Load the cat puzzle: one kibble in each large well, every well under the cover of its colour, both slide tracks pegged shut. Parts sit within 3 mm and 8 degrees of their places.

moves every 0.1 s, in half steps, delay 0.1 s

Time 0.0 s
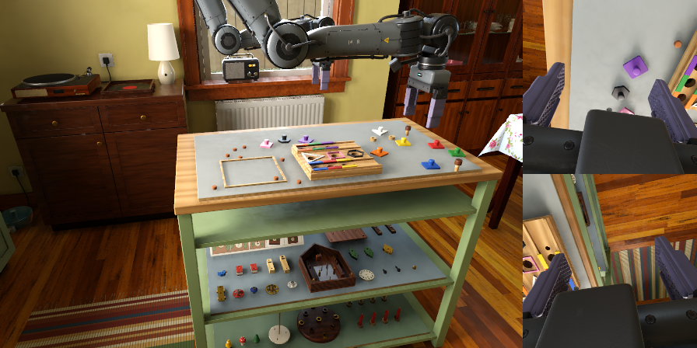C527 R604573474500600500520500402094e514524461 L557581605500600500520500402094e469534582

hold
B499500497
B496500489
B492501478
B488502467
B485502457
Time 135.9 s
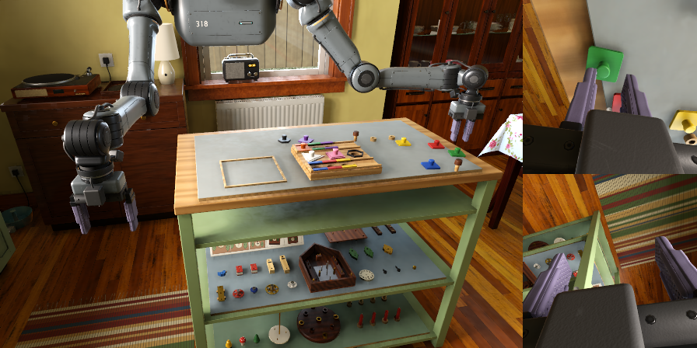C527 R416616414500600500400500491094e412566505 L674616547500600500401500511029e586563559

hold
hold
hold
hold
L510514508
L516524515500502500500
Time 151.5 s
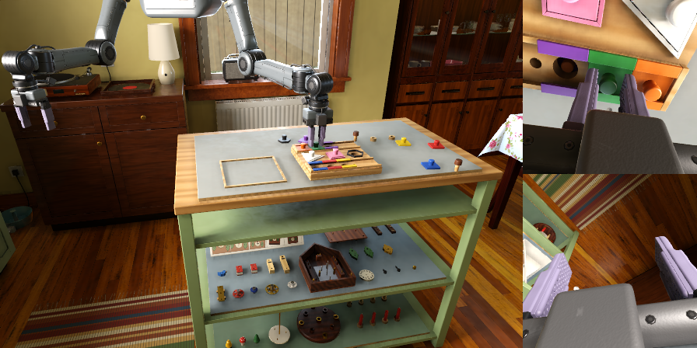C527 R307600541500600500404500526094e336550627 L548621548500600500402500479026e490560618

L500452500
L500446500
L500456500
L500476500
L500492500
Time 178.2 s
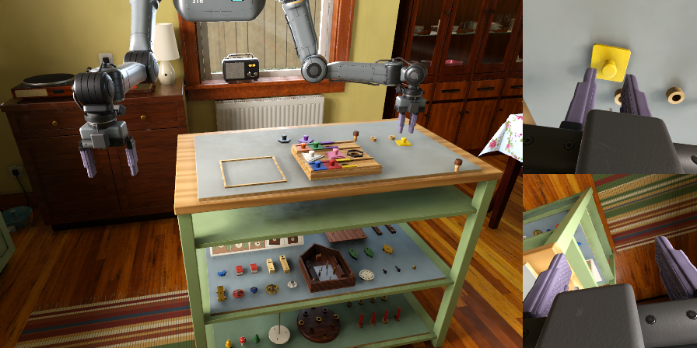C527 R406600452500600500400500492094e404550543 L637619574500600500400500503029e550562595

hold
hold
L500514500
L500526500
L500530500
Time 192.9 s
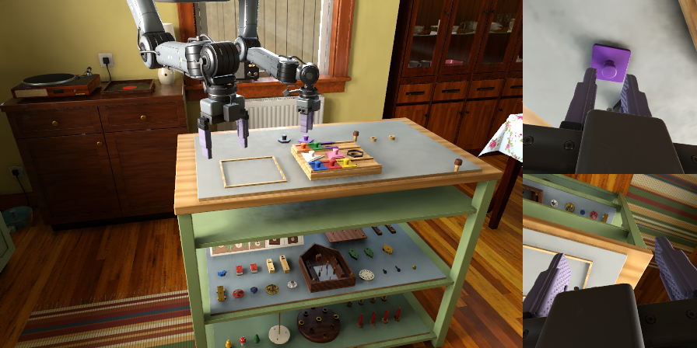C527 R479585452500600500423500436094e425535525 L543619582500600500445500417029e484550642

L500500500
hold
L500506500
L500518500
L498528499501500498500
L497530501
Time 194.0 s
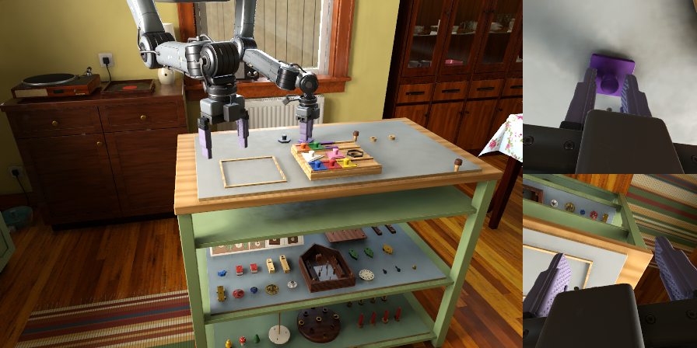C527 R479585452500600500423500436094e425535525 L543627582500600500445500417029e480550636

L500500500
L500500500500500500485
hold
hold
hold
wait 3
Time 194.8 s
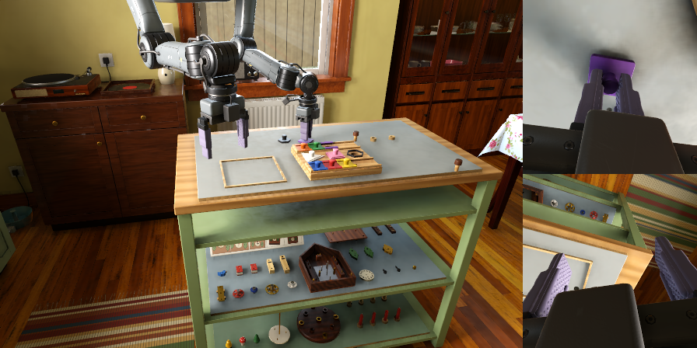C527 R479585452500600500423500436094e425535525 L543627582500600500445500417018e480550636

hold
L500500500500500500496
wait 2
L502476501
L503450499
L508436495502512501500
L516434487503526503500
L530444473505532504500
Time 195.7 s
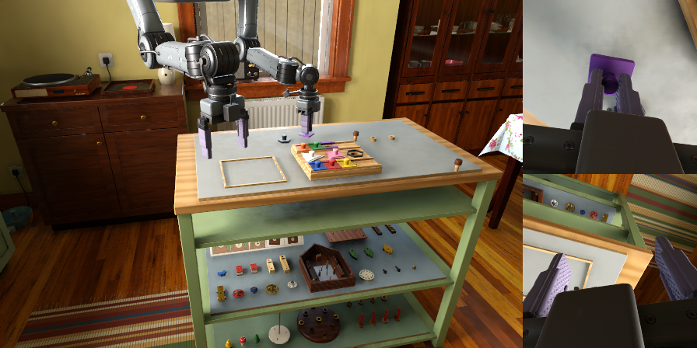C527 R479585453500600500423500436094e425535525 L544618582501600500442501419017e486550642

L543460459505534504500
L551476449505534504500
L554490448505534504500
L556496448503536503500
L556498448503536503500
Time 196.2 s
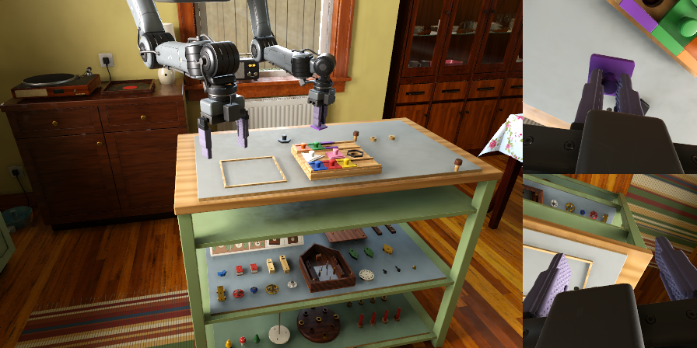C527 R479585452500600500423500436094e425535525 L555609571498600506419502441017e503549636

L556502448503534503500
L556506448504534501500
L554516452504534501500
L546526458503532503500
L527532474501522503500
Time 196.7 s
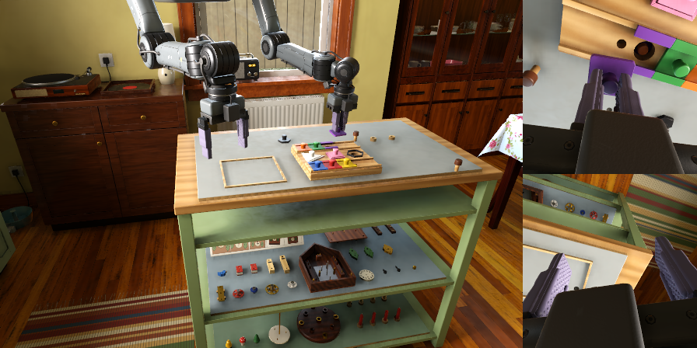C527 R479585452500600500423500436094e425535525 L571611557497599511404501471017e514543617

L507534492
L499524502
L499508502
hold
hold
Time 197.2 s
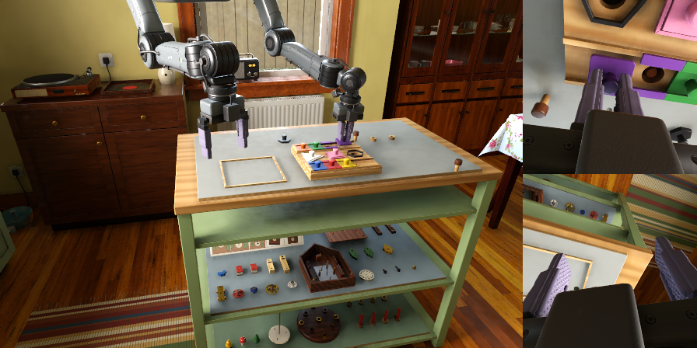C527 R479585452500600500423500436094e425535525 L574617554497599511402500480017e517540611

L498508499
L500514500
L501512498
L501506496
L501504496
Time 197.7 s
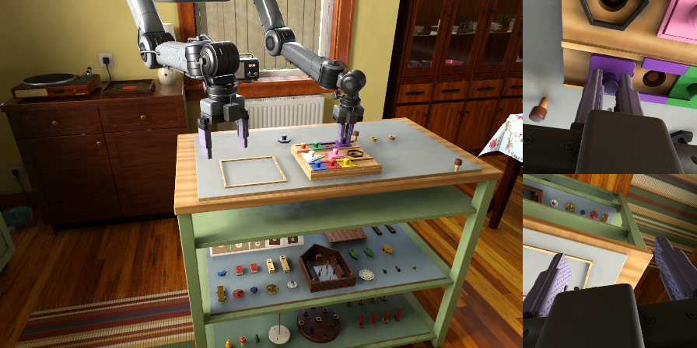C527 R479585452500600500423500436094e425535525 L574619554497599511402500480017e517540610

L501504498496500499500
L498506499486502497500
L497508503479500494500
L499506504484500496500
hold
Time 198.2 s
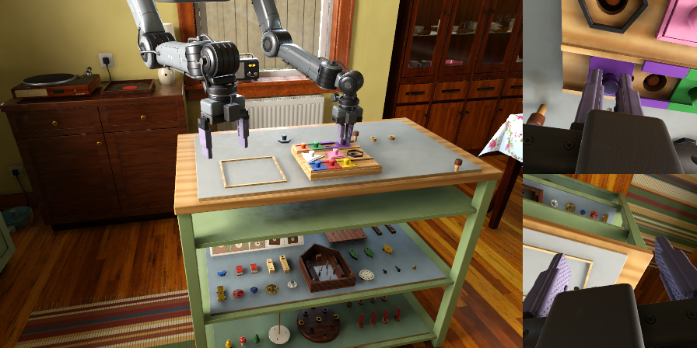C527 R479585453500600500423500436094e425535525 L574621554500600503402500480017e513542613

hold
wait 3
L500500500500500500510
L500500500500500500504
L492500499
L480500497
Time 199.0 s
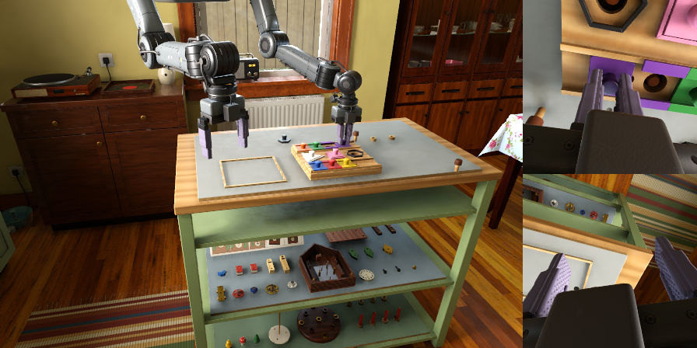C527 R479585452500600500423500436094e425535525 L574621554500600500402500481017e512543614

L466500494
L459500491
L459500491
L462500492
L471500493
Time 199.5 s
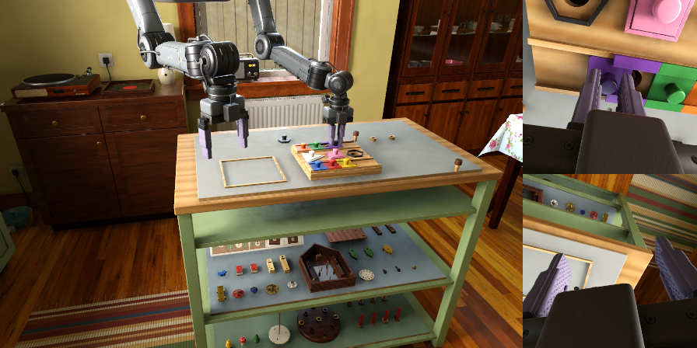C527 R479585452500600500423500436094e425535525 L565621552500600500402500481021e507545616

L478500496
L486500497
hold
hold
hold
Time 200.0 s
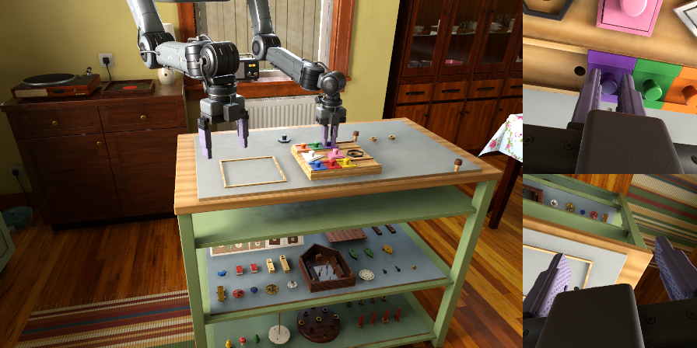C527 R479585452500600500423500436094e425535525 L560621551500600500402500481021e504546617

hold
L500500500500500500505
hold
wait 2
L499496502
L496476505500498500500
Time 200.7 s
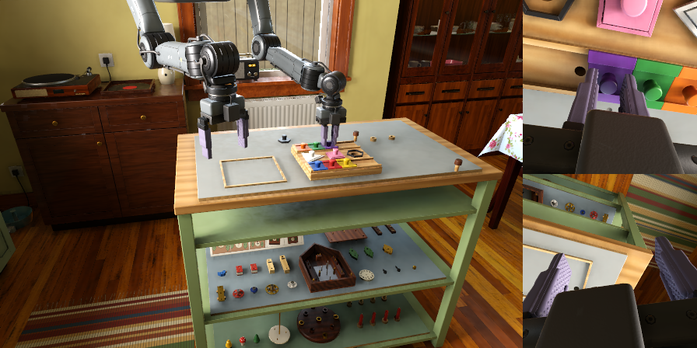C527 R479585452500600500423500436094e425535525 L560621551500600500402500481026e504546617

L487458512500494500503
L459462534500486500500
L431476557500480500500
L416492569500478500500
L414498570500478500500
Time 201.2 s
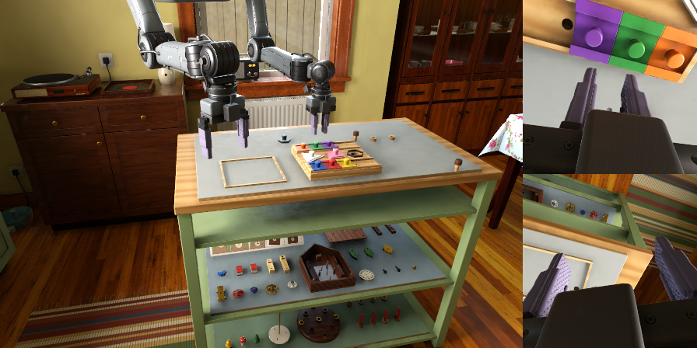C527 R479585452500600500423500436094e425535525 L550612560501600500405500470029e499549629

L416500569502476501500
L416504569501476503500
L420512566499478502500
L425522562500480500500e455490558
L450530543502484501500
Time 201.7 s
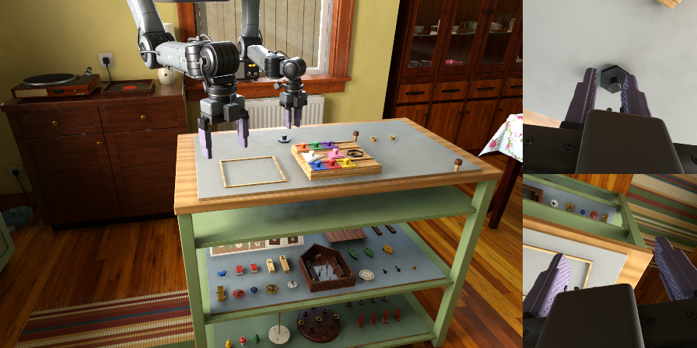C527 R479585453500600500423500436094e425535525 L527614578500600500414500450029e487550652

L475532521500490500500
L491522507500494500500
hold
hold
hold
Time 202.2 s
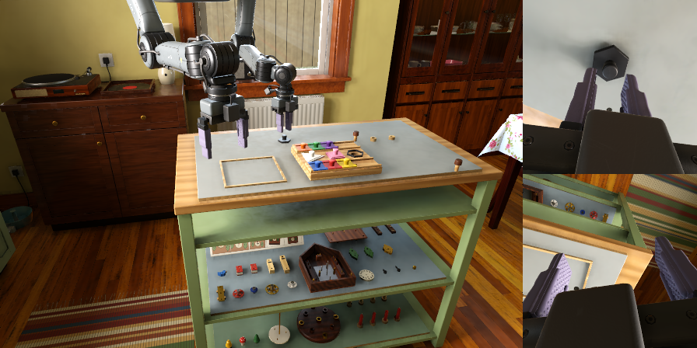C527 R479585452500600500423500436094e425535525 L522619583500600500417500444029e478549655

hold
hold
L503500499
hold
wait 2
L500512500
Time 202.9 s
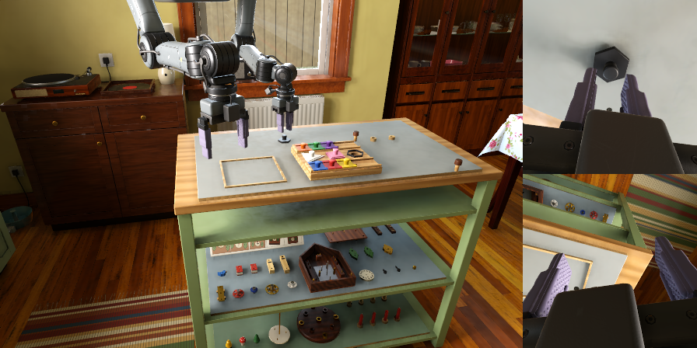C527 R479585452500600500423500436094e425535525 L522619583500600500417500444029e479549655

L498524499
L498530499
L500530500
L500524500
L500516500
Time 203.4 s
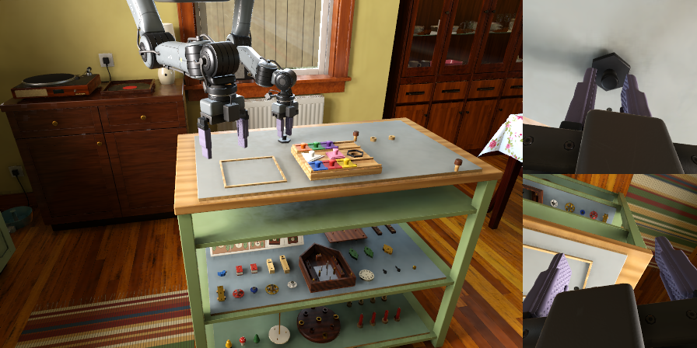C527 R479585452500600500423500436094e425535525 L522625583500600500417500444029e474548651

L500508500
hold
hold
L500500500500500500485
hold
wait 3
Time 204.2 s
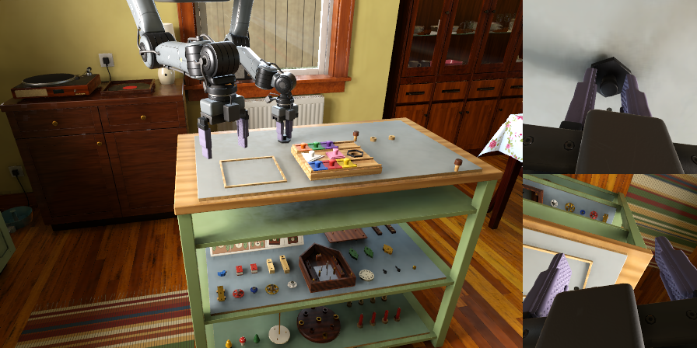C527 R479585452500600500423500436094e425535525 L522628583500600500417500444029e473548650

hold
hold
L500500500500500500496
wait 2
L502474501
L506446496499498497500
L523428485
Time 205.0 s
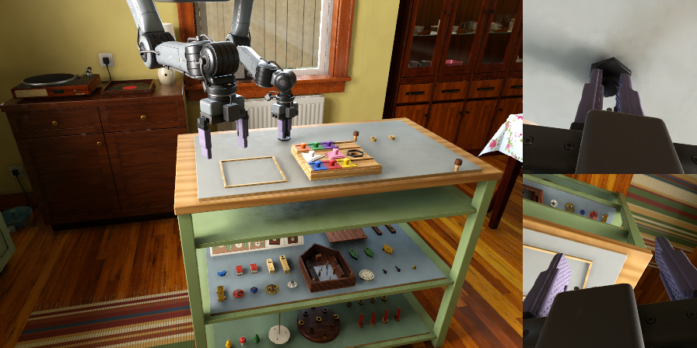C527 R479585452500600500423500436094e425535525 L522624583500600500417500444017e474548651

L540424468499496497500
L561440451498496495500
L575466438498496495500
L581486432499496497500
L584496431498496495500
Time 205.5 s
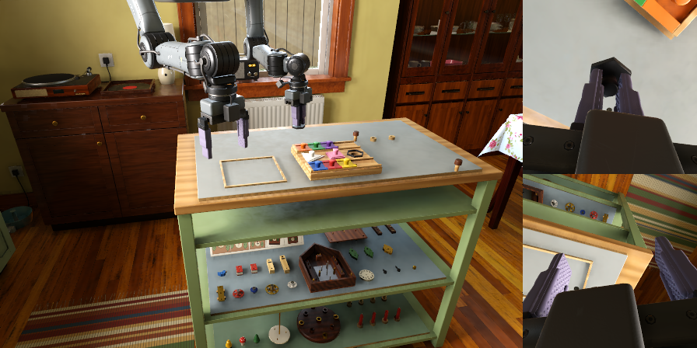C527 R479585453500600500423500436094e425535525 L537609571505600498420503441017e493550649

L584500431498494495500
L583500433498494495500
L586498432496496494500
L586500432497496492500
L584500431498496493500
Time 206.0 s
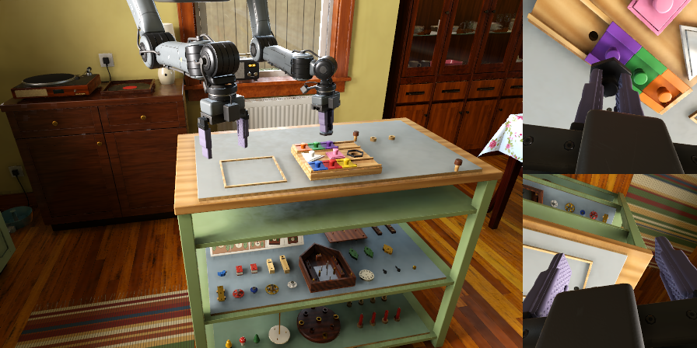C527 R479585452500600500423500436094e425535525 L560609552509600497423505437017e502548625

L585502434498496493500
L581514439498496495500
L568528444498496495500
L539536465
L512538490499498497500
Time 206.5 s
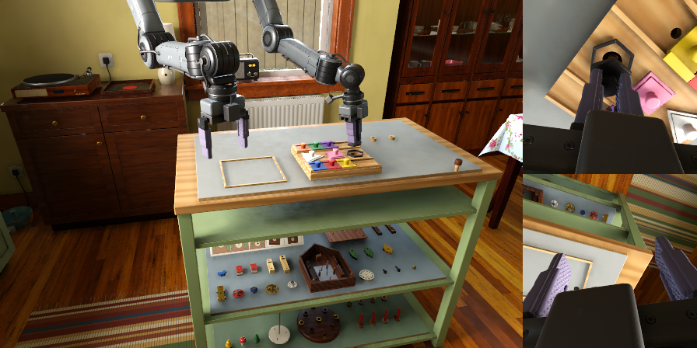C527 R479585452500600500423500436094e425535525 L581613535514599496425508434017e515536602

L501528503
L499510502498500499500
hold
hold
hold
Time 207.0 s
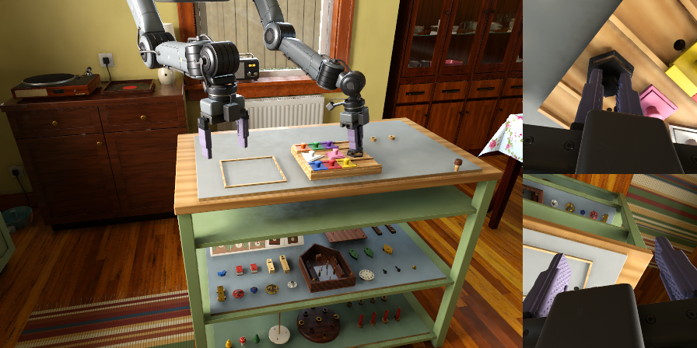C527 R479585452500600500423500436094e425535525 L581618535514599495426507434017e516534599

hold
L500500500495500509500
L500500500488502515500
L502498501486502514500
L500500504489500511500
L499500502493500506500
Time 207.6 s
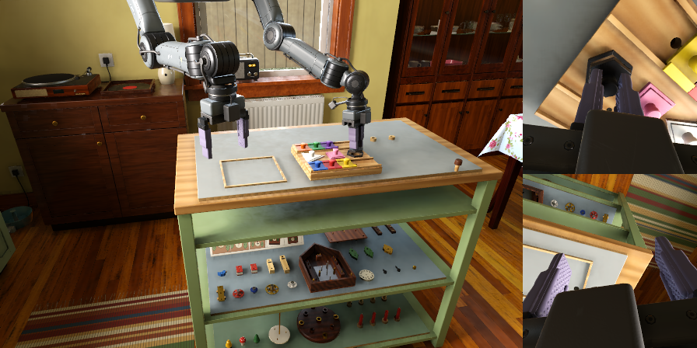C527 R479585452500600500423500436094e425535525 L581617535506599488425497434017e516534600

hold
hold
hold
L501508498
L501514498499500502500
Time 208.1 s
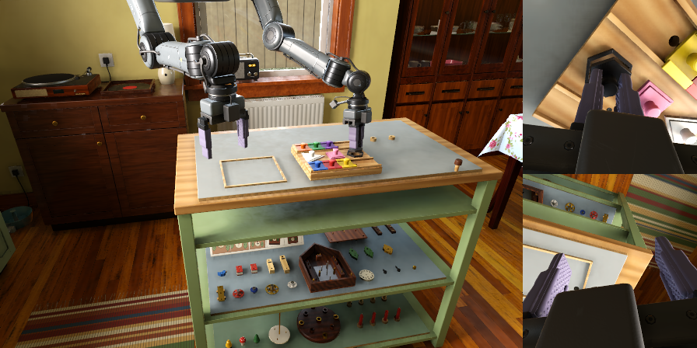C527 R479585452500600500423500436094e425535525 L581617535504599485425493434017e516535600

L499510502
L500504506502500501500
L498504506506500500500
L500506500510500502500
L500508496518500504500
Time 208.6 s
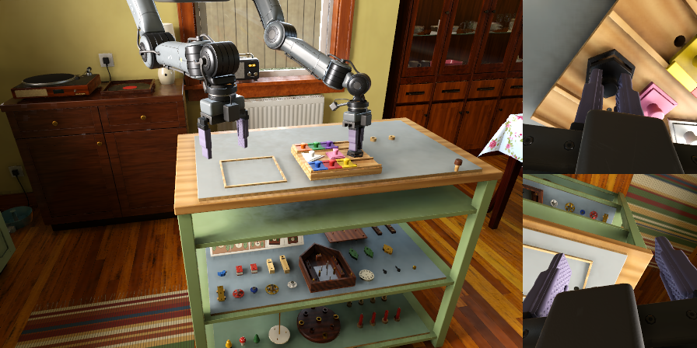C527 R479585452500600500423500436094e425535525 L581620536503599487425493434017e517534599

L502506494522500504500
L503502497516500504500
hold
L500500500500500500500
hold
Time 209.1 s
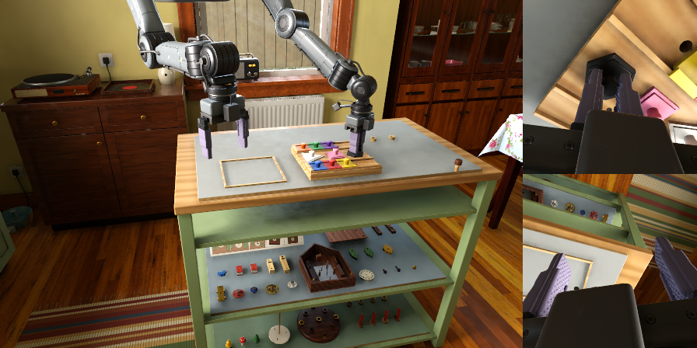C527 R479585452500600500423500436094e425535525 L581621535499600500425500434017e527523592

L500500500500500500510
L500500500500500500509
hold
hold
hold
hold
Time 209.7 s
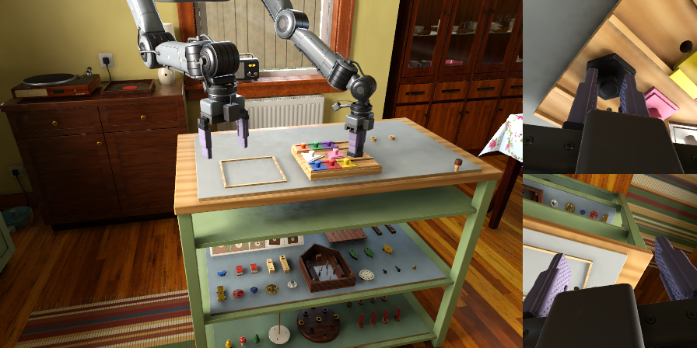C527 R479585452500600500423500436094e425535525 L581621535500600500425500434026e527524592

L500496500
L501476503500498500500
L504458512500496500507
L509458544500488500500
L517468579500482500500
L522484600500480500500e477548562
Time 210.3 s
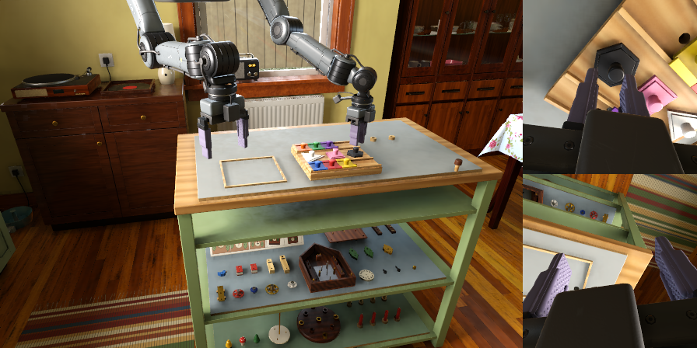C527 R479585452500600500423500436094e425535525 L582614539500600500428500430026e522531597

L525494604500478500500
L523500603502478501500
L525502604502478501500
L523508598500478500500
L522512589500480500500
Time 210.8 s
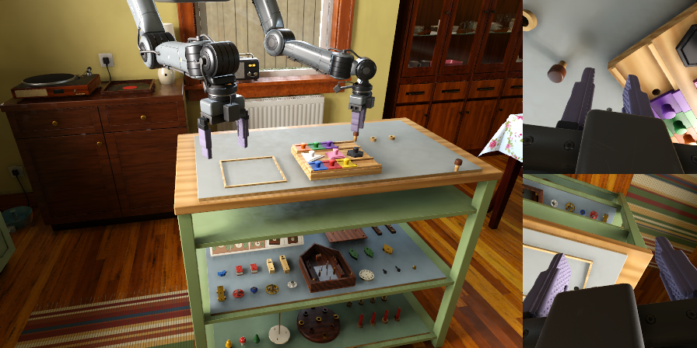C527 R479585452500600500423500436094e425535525 L588612566500600500444500417033e517541614

L514520565502486501500
L509522538503490499500
L503516514
L500506504
hold
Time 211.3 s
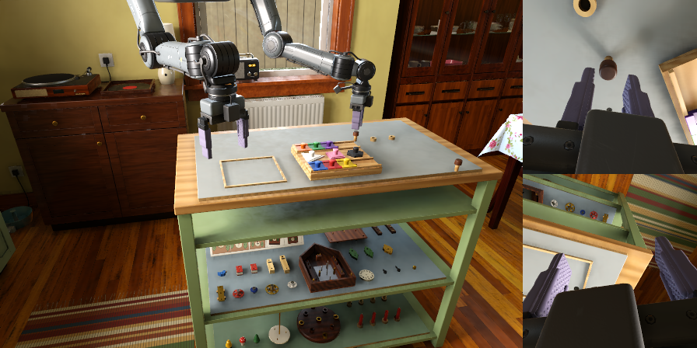C527 R479585452500600500423500436094e425535525 L592616581500600500454500411033e515544619

hold
L500516500
L502534501
L500534500
L500524500
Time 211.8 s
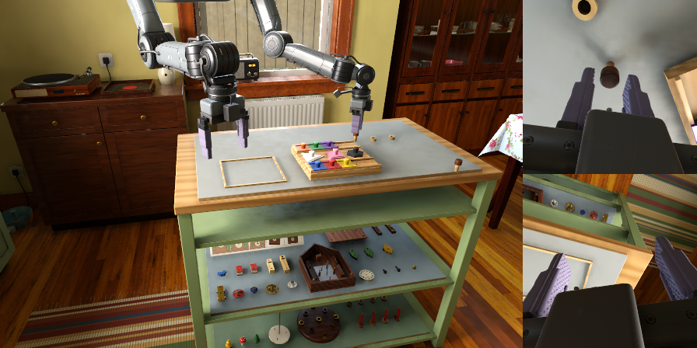C527 R479585452500600500423500436094e425535525 L592621582500600501454501411033e516543618

L500512500
L500504500
hold
L500500500498500499485
hold
hold
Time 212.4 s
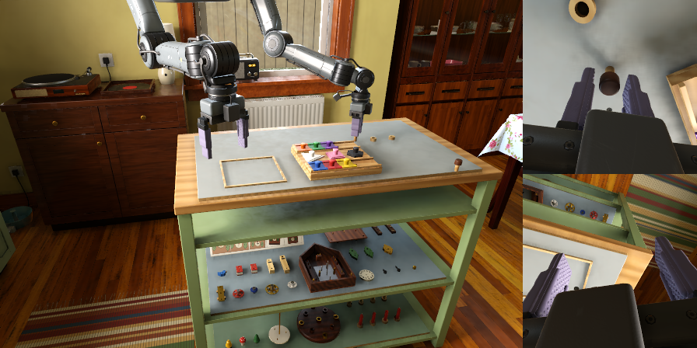C527 R479585452500600500423500436094e425535525 L592623582500600500454500411033e516543617

L500500500
hold
hold
L500500500502500501497
hold
hold
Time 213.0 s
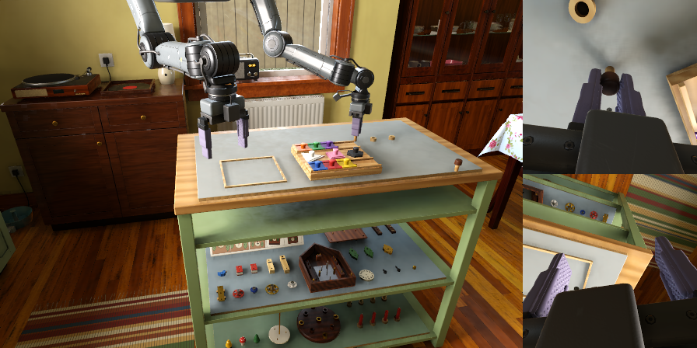C527 R479585452500600500423500436094e425535525 L592623582500600500454500411020e516543617

hold
L500474500
L499446497
L490424488500494500500
L475420469500488500500
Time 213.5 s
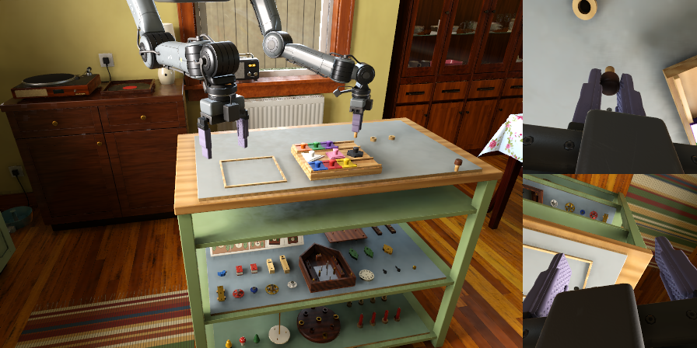C527 R479585452500600500423500436094e425535525 L592617582500600500454501411020e515543619

L457442445499484502500
L440472426499482502500
L431492416500482500500
L431502416500480500500
L437520423499480502500
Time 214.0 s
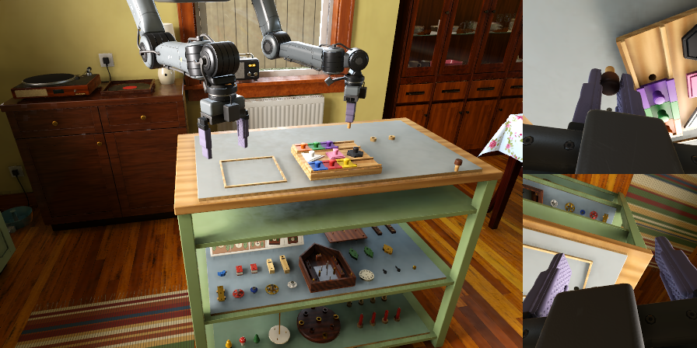C527 R479585452500600500423500436094e425535525 L579605566500600500467500406020e514544620

L450534434500484500500
L470542461500492500500
L490540488
L499526502
hold
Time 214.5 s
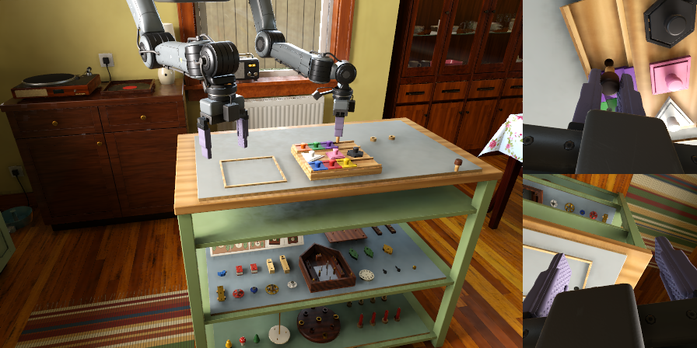C527 R479585452500600500423500436094e425535525 L568613552500600500478500402020e508542609

hold
hold
L502506501
L502510501
L500512500
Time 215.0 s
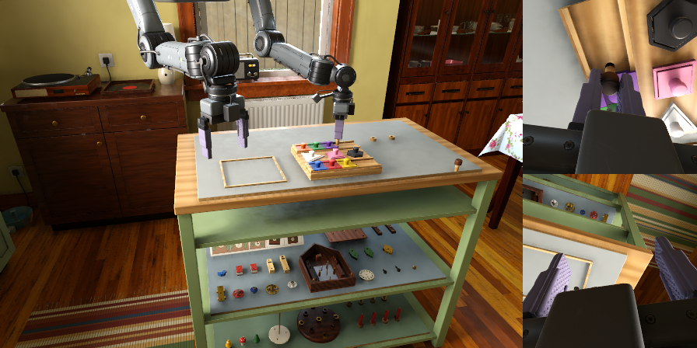C527 R479585452500600500423500436094e425535525 L569615553500600500478500402020e507541608

L498512499
hold
hold
L502500501500498500490
L502500501500498500490
L500500500500500500490
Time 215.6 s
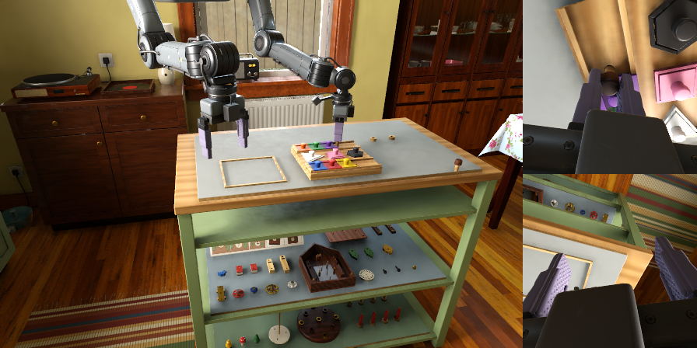C527 R479585452500600500423500436094e425535525 L568617553500600500479500402020e507541607

hold
hold
hold
hold
L500506500
L500512500
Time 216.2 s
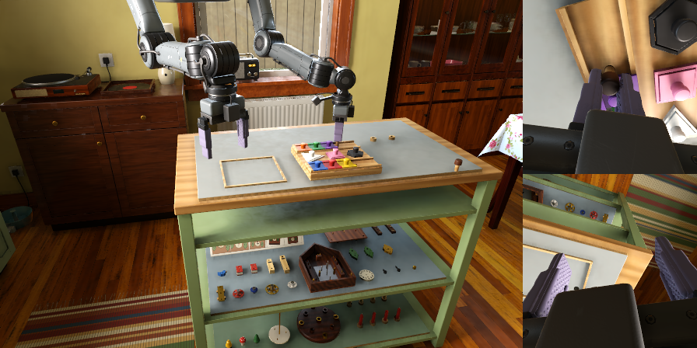C527 R479585452500600500423500436094e425535525 L568617553500600500479500402019e507541607

L500518500
L499522502
L497524501
L495524502
L495522502
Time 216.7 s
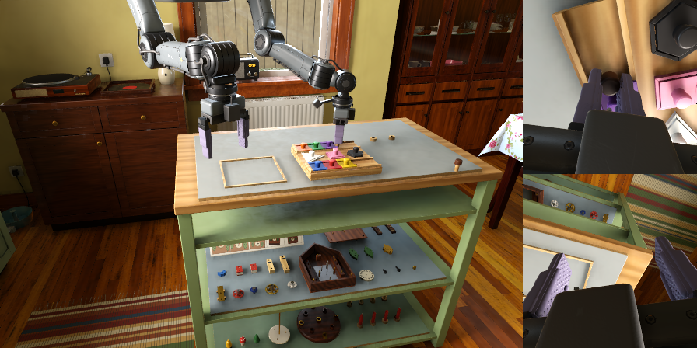C527 R479585453500600500423500436094e425535525 L569620552500600500479500402020e507540606

hold
hold
L494510504
L494502504498500499510
L495500502
hold
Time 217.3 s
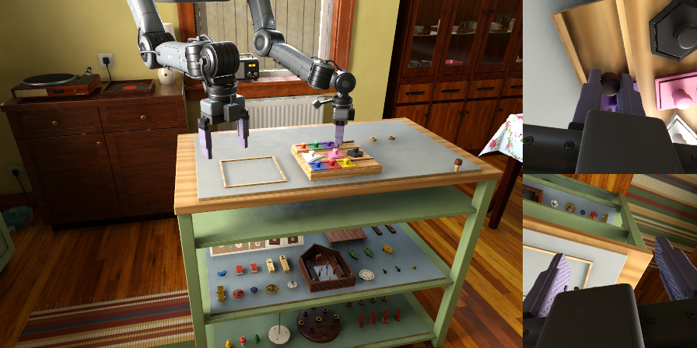C527 R479585452500600500423500436094e425535525 L569620552501600500479500402020e506541606

hold
L500496500
L502488501
L500482500e503498499
L500480500
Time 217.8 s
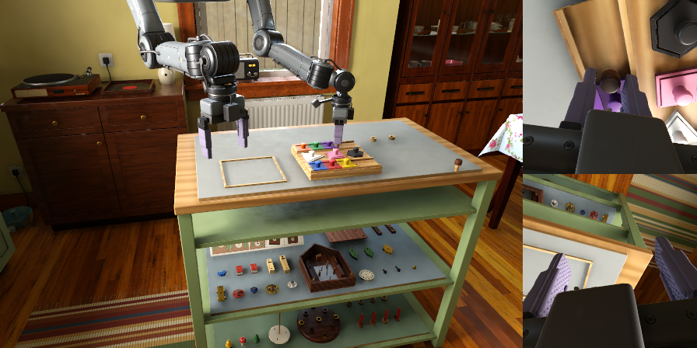C527 R479585452500600500423500436094e425535525 L569619553500600500479500402030e506541607

L499482497
hold
L499498502
hold
L500500500500500500470
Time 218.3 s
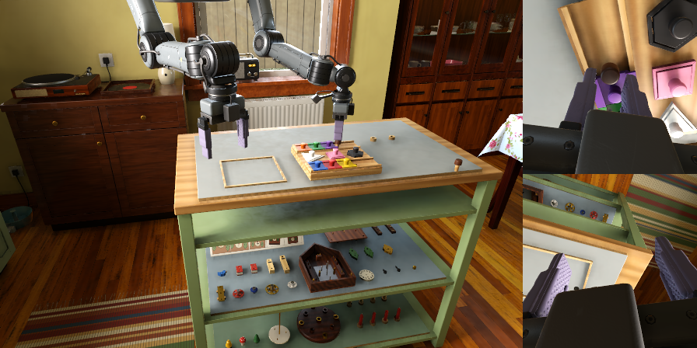C527 R479585452500600500423500436094e425535525 L568615553500600500479500402030e506541607

hold
hold
hold
hold
hold
hold
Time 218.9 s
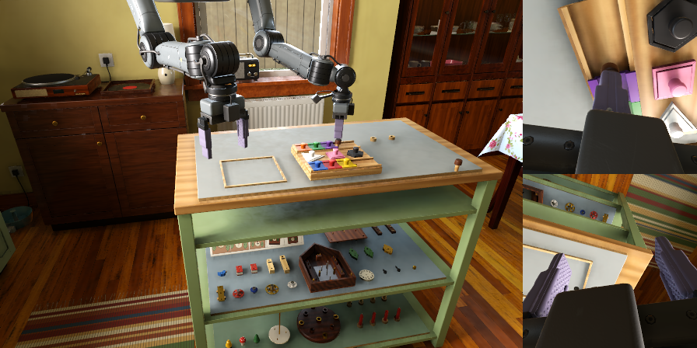C527 R479585452500600500423500436094e425535525 L568615553500600500479500402000e506541607

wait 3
L500508500
L500514500
L500516500
L500518500
L499524504
